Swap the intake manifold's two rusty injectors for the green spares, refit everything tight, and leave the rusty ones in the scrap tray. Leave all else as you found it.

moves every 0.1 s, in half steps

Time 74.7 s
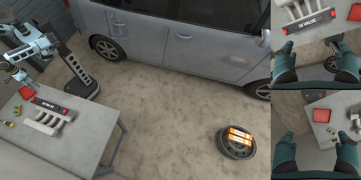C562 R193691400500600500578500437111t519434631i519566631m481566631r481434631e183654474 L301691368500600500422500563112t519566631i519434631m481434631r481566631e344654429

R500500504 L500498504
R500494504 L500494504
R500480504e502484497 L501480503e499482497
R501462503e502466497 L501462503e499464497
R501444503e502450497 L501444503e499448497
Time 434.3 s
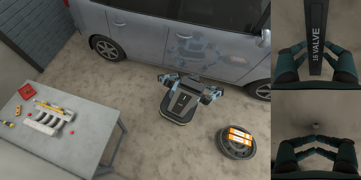C562 R708986482496598483598500479000t519494609i519507609m481507610r481493609e733883437 L635979529500600500475500403042t518529631i519471631m481471631r481529631e563909510

R504518512 L493538503
R503506518m500497498 L500524500
R504502519
R504500519500500500500
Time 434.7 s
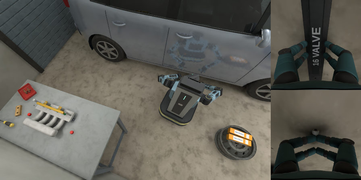C562 R709988484496599483598500479000t519494609i519507609m481506609r481493609e731884439 L635984529500600500475500403042t518529631i519471631m481471631r481529631e564910509

R504498519
R504492519507500497500t500498499i500501499m500502499r500499499
R504486519515500495500t500490500i500509500m500509500r500491500
R504478517525500494500t500486500i500513500m500514500r500487500
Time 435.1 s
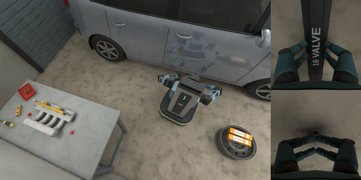C562 R709987488497599486598500479001t519491609i519509608m481509609r481491609e730884440 L635984529500600500475500403042t518529631i519471631m481471631r481529631e564910509

R504474512529500495500t500488500r500488500
R502478508524500496500t500493500i500507500
Rr500496500
hold
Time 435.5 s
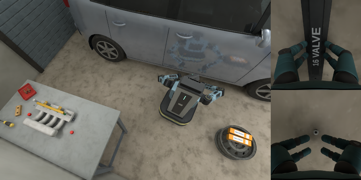C562 R710984490500600499598500479024t519479609i519520609m481520609r481480609e734881436 L635984529500600500475500403042t518529631i519471631m481471631r481529631e564910509

Rm500501500
hold
hold
Lt500488500i500511500m500512500r500489500
hold
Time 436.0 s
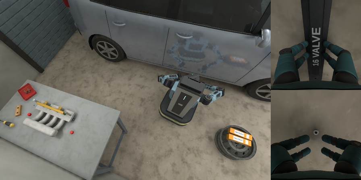C562 R710984490500600500598500479025t519479609i519520609m481521609r481479609e734881436 L635984529500600500475500403031t518523631i519475631m481476631r481525631e564910509

Lt500489500i500512500m500512500r500489500
Lt500496498i500506498m500507497r500494498
Lt500486493i500521491m500522490r500480491
Lt500477488i500534481m500534480r500467482
Lt500476488i500536480m500536479r500465480
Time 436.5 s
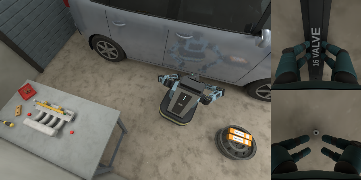C562 R710984490500600500598500479025t519479609i519520609m481521609r481479609e734881436 L635984529500600500475500403024t518519630i519480631m481480631r481520630e564910509

Lr500466481
Lm500535480
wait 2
R500512500
R501526498
R501534498
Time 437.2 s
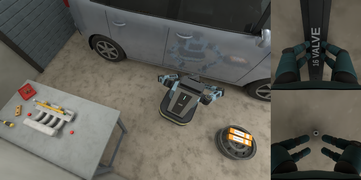C562 R710986490500600500598500479025t519479609i519520609m481521609r481479609e734882436 L635984529500600500475500403023t518519630i519480631m481480631r481520630e564910509

R501534498501500498500
R500528500
R500520500
hold
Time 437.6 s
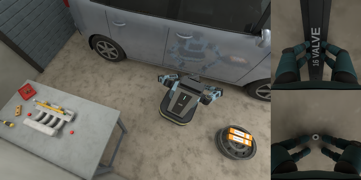C562 R710991490500600500598500479025t519479609i519520609m481521609r481479609e732885437 L635984529500600500475500403023t518519630i519480631m481480631r481520630e564910509

R500504500
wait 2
Rt500504501i500496501m500495501r500504501
hold
Rt500505500i500495500m500495500r500505500
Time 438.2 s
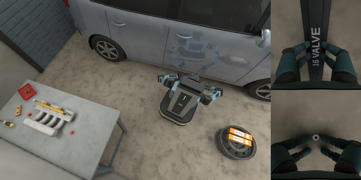C562 R710991490500600500598500479020t519481609i519518609m481519609r481481609e732885437 L635984529500600500475500403023t518519630i519480631m481480631r481520630e564910509

Rt500505500i500495500m500495500r500505500
Rt500505500i500495500m500495500r500505500
Rt500505500i500495500m500495500r500505500
Rt500505500i500495500m500495500r500505500
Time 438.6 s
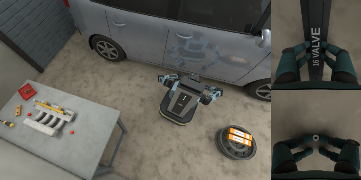C562 R710991490500600500598500479011t519486609i519514609m481514609r481486609e732885437 L635984529500600500475500403023t518519630i519480631m481480631r481520630e564910509

Rt500499500i500501500m500495500r500505500
Ri500501500m500495500r500505500
Rm500495500r500505500 Lt500478490i500535480
Rm500495500r500504500
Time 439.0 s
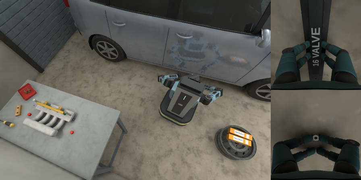C562 R710991490501600500598500479011t519486608i519514608m481508609r481492608e732885437 L635984529500600500475500403023t518519630i519480630m481480631r481520630e564910509

Rm500500501r500500501
Rt500502500i500497499m500499499r500501499
Rt500502499
R500500500m500498498r500502498
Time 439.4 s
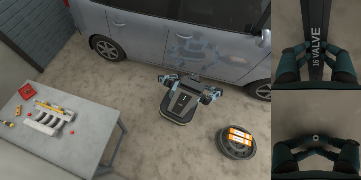C562 R710991490500600500598500479011t519486608i519513608m481507608r481493608e732885437 L635984529500600500475500403023t518519630i519480630m481480631r481520630e564910509

R500496500i500497499
R500490500r500502499
R500486500
R500486500
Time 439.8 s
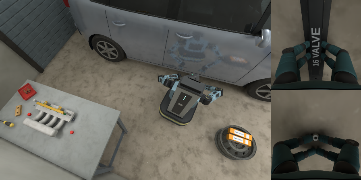C562 R710990490500600500598500479010t519487608i519513609m481506608r481493608e732884437 L635984529500600500475500403023t518519630i519480630m481480631r481520630e564910509

hold
hold
hold
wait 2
L500498500501502498500e501476522
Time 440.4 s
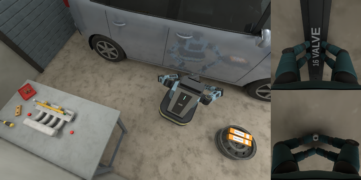C562 R710989490500600500598500479010t519487608i519513609m481507608r481493608e733884437 L635984529500600500475500403023t518519630i519480630m481480631r481520630e564910509

Le503456540
Le508440552
Le513438551
Le520436548
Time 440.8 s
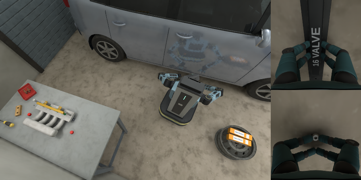C562 R710989490500600500598500479010t519487608i519513609m481507608r481493608e733884437 L635984529500600501474501403023t518519630i519480630m481480631r481520630e565902516

Le524436544
Le529436540
Le526446530
hold
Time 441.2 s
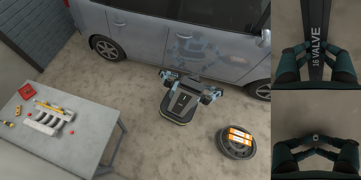C562 R710989490500600500598500479010t519487608i519513609m481507608r481493608e733884437 L635984529500600501474501403023t518519630i519480630m481480631r481520630e569891523

hold
hold
hold
R500494500 L500494500
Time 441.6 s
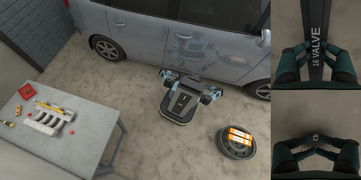C562 R710989490500600500598500479010t519487608i519513609m481507608r481493608e733884437 L635984529500600500474500403023t518519630i519480630m481480631r481520630e569889524

R500488500 L500488500
R501476498 L500478500
R499466497e511474497 L500468500
R503452492500504500500 L499454497500502500500
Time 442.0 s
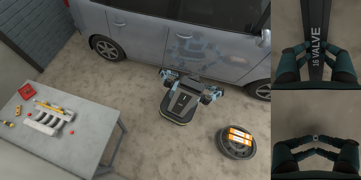C562 R710985489500600500598500479010t519487608i519513609m481507608r481493608e734882436 L635981529500600500474500403023t518519630i519480630m481480631r481520630e568888524

R503440488500508500500 L503440492500504500500
R508428479500512500500 L502428485500508500500
R512418474500516500500 L504420479500514500500t500478491i500536479
R513412468499520502500 L505414473499518502500
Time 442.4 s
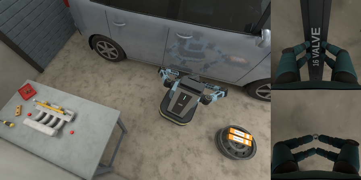C562 R712973486501600501596500472010t519487608i519513609m481507608r481493608e739874431 L635969527501600500469500405023t518519630i519480630m481480631r481520630e565883526

R513408464499522502500 L506410471499522502500
R512408463497522501500 L507406467499522502500
R512406463498522499500 L505404465500522500500
R509406463498520499500 L506404468500518500500
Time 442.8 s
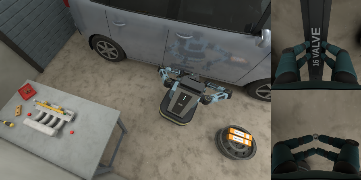C562 R714957480501600501592500460010t519487608i519513609m481507608r481493608e743867421 L636953521500600500457500410023t518519630i519480630m481480631r481520630e563877527

R506404464500518500500 L505402470500516500500
R502404466499514502500 L505402473499512502500
R499404468497512501500e508462450 L507400474499510502500e505458508
R496404469497508501500e504464455 L506400475e505456508
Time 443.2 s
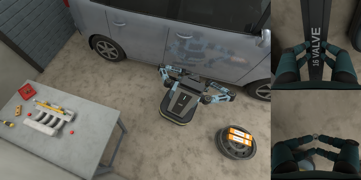C562 R714941474500600501588500452010t519487608i519513609m481507608r481493608e746860411 L637937517500600500451500413023t518519630i519480630m481480631r481520630e562871528

R493404470497506501500e502466456 L505400477500504500500
R489404472 L504400479
R488404474t500501500i500497498 L506400480
R487410475498502499500 L504408482
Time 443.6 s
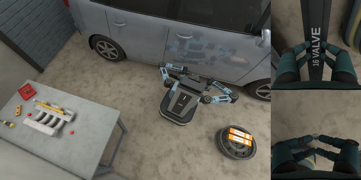C562 R713925470500600501587500451010t519486608i519513608m481507608r481493608e746855403 L638920513500600500450501414023t518519630i519480630m481480631r481520630e563864529

R488418478 L502420485
R490438482 L503440488
R491456487 L503458492
R495474492 L500476496
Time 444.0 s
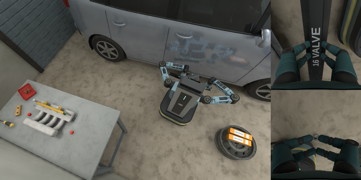C562 R711915467501600500587500450010t519486609i519512608m481507608r481493608e746853399 L639910511500600500450500414023t518519630i519480630m481480631r481520630e564860529

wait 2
R500498500
L500498500
hold
B500500502
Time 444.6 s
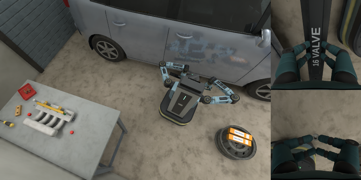C562 R711914467501600500587499450010t519486609i519512608m481507608r481493608e746852399 L639910511500600500450500413023t518519630i519480630m481480631r481520630e564860529

B498501509
B497503519
B495504529
B493506538
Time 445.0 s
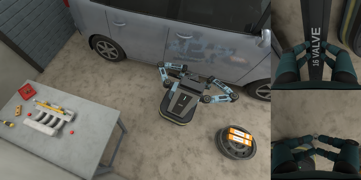C562 R707914471501600500589499455010t519486609i519512608m481507608r481493608e745852405 L632910512500600500454500411023t518519630i519480630m481480631r481520630e557860525

B491507546
B490508554
B489508562
B488509568
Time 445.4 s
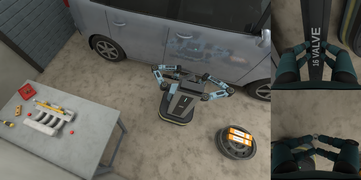C562 R692914482501600500595499470010t519486609i519512608m481507608r481493608e740852424 L612910511500600500469500405023t518519630i519480630m481480631r481520630e536860512

Rt500503499i500498499 B487510573
B486510576
B485510579
B485511581
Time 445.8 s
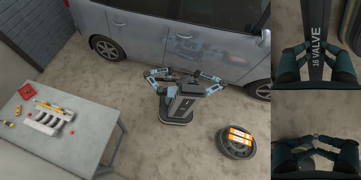C562 R669914494501600500600499492009t519487609i519513608m481507608r481493608e729852448 L584910504500600500492500400023t518519630i519480630m481480631r481520630e509860488

B485511581
B486511579
B486510577
B487510574
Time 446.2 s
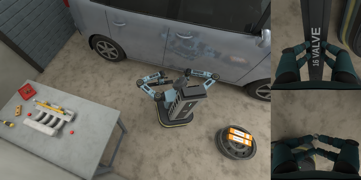C562 R641914500501600500599499516009t519487609i519513608m481507608r481493608e711852470 L557910489500600500516500401023t518519630i519480630m481480631r481520630e488860456

B487509569
B489508562
B490508556
B491507548
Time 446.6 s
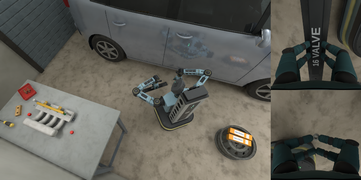C562 R619914501501600500594499535009t519487609i519513608m481507608r481493608e693852484 L538910474500600500535500406023t518519630i519480630m481480631r481520630e477860428

B493506540
B495504531
B496503521
B498501511
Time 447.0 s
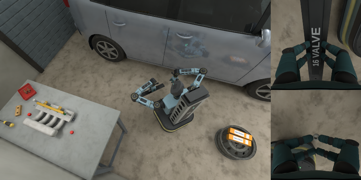C562 R608914499501600500590499544009t519487609i519513608m481507608r481493608e683852490 L530910464500600500544500410023t518519630i519480630m481480631r481520630e474860412

B499500504
B500500504
Lt500479491i500536478 B501500509
B501499514
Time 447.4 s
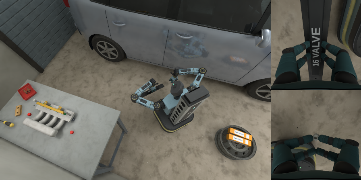C562 R606914499500600501589499546009t519487609i519513608m481507608r481493608e681852492 L529910463500600500545500411023t518519630i519480630m481480630r481520630e474860410

B501498519
B501498524
B502498529
B502497533
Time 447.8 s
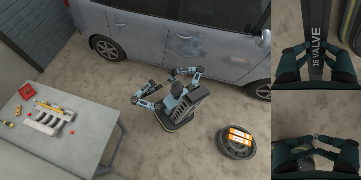C562 R599914500500600501586499552009t519487609i519513608m481507608r481493608e675852498 L524910459500600500551500414023t518520630i519480630m481480630r481520630e473860402

B502496537
Rt500502498i500498500 B503496542
B503496546
B503496550
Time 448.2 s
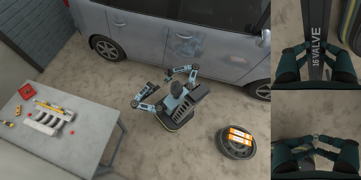C562 R586914502500600501578499562010t519487608i519513609m481507608r481493608e662852509 L518910451500600500562500421023t518520630i519480630m481480630r481520630e474860389

B503496554
B504496558
B504495562
B504495565
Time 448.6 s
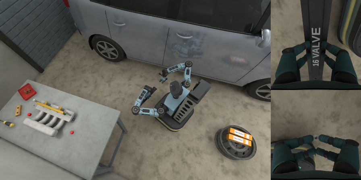C562 R569914500500600501567499575010t519488608i519514610m481507608r481493608e642852521 L510910439500600500574500433023t518520630i519480630m481480630r481520630e478860369

B504494568
Ri500496497m500498499 B504494570
B504494573
B505494576
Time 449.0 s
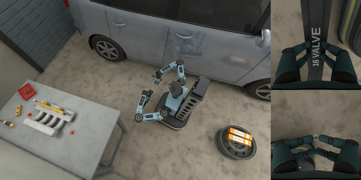C562 R548914495500600501549499587009t519488608i519513609m481506608r481493608e615852530 L504910422500600500587500450023t518520630i519480630m481480630r481520630e487860348

B505494579
B505493581
Rt500501501r500502499 B505493582
Rt500503502i500497502m500498501r500503501 B506493583
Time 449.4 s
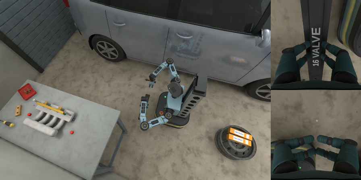C562 R527914483500600501527499596005t519489607i519510607m481506608r481493608e583852534 L501910402500600500596500473023t518520630i519480630m481480630r481520630e503860326

Rt500503502 B506494584
Rt500504501i500497502 B505493586
Rt500505500i500496500 B505493587
Rt500501499i500498499m500496498r500504498 B500501488
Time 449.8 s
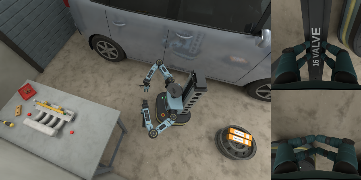C562 R508914465500600501501499600000t519493609i519507609m481507610r481494610e549852529 L504910380500600500600500499023t518520630i519480630m481480630r481520630e525860307

Rt500502498i500497497m500494496r500505496
Ri500497497
Ri500497498
Rm500495497r500504497
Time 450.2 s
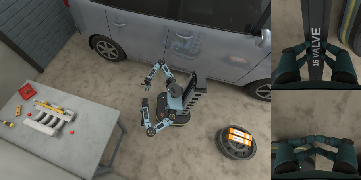C562 R513914472500600501510499600000t519494608i519506608m481506610r481494610e561852531 L502910388500600500599500490023t518520630i519480630m481480630r481520630e517860313

Rm500496497
hold
Rr500503497
hold
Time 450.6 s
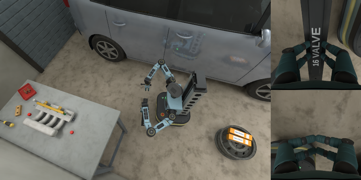C562 R513914472500600501510499600000t519494608i519506608m481506610r481494610e560852531 L502910387500600500599500490023t518520630i519480630m481480630r481520630e517860313

Rt500501499m500497497
Rr500503497
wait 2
Ri500498498m500498497
Ri500498499m500498498r500502498
R500498500500502500500t500501499i500499499m500498498
R500498500500516500500t500497500i500502500m500502499r500497499
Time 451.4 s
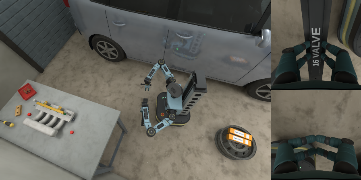C562 R513914472500600501510499599000t519493608i519506608m481507609r481494609e560852531 L502910387500600500600500490023t518520630i519480630m481480630r481520630e517860313

R500500500500534500500t500491500i500510500m500511500r500489500
R501500498500566500500t500486501i500514501m500517501r500483501
R501500498499594502500i500513501 Lt500479492r500466480
R500498500499616502500m500508500r500492500
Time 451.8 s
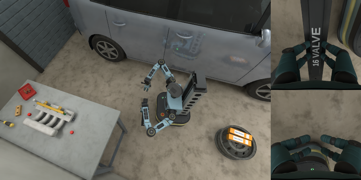C562 R513914472500600500548500588023t519480609i519519609m481521609r481479610e560853531 L502910387500600500600500490023t518520630i519480630m481480630r481520630e517860313

R502498501500626500500e502496501
R502500501500630500500i500501500
R501500498502626501500m500499500r500501500
R501498498502606501500
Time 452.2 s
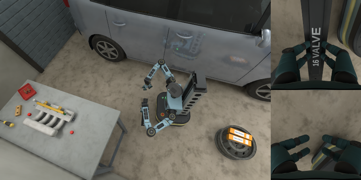C562 R513914472500600501595500533026t519479609i519521609m481522609r481478609e560852531 L502910387500600500600500490023t518520630i519480630m481480630r481520630e517860313

R500498500500580500500
R500498500500550500500
Rm500499500r500501500
hold
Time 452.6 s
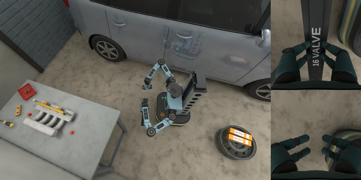C562 R513914472500600501600500504026t519479609i519521609m481521609r481479609e560853531 L502910387500600500600500490023t518520630i519480630m481480630r481520630e517860313

hold
hold
hold
B498501495
B495504486
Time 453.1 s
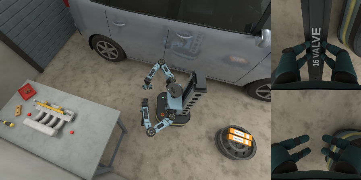C562 R514914472500600501600500503026t519479609i519521609m481521609r481479609e561853531 L502910388500600500599500489023t518520630i519480630m481480630r481520630e517860313

B492507474
B489510464
B486512454
B483514445
